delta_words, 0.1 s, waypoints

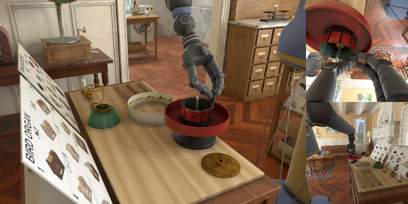R 191 325 777, 31 73 -61, 90 -2 43, 0, tips 0 -10 176, 15 10 178, -15 9 178. Camera 493, 0 42 91, 100 0 0

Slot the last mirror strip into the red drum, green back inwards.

R left 7 down 9 near 2 ccw 1t500528483i500477489m500477488
